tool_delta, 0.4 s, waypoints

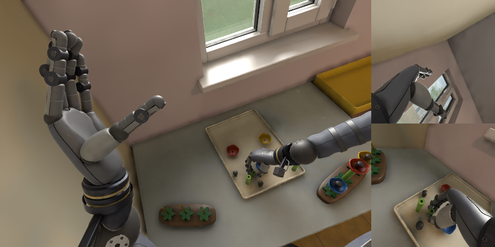R 136 781 336, -21 96 -21, -71 0 71, 11, tips 15 33 125, 24 59 126, 6 58 125, -10 40 65, -21 39 59. L -106 130 179, 66 -60 45, 75 55 -38, 96, tips 15 12 123, 21 -106 124, 4 -106 125, -13 -107 122, -28 -104 102. Camera 811, -13 78 61, 99 17 0

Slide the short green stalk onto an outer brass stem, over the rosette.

R502500494500500500489t500512496i499494498m500494498r500500495l501500495 L500500500500500500500
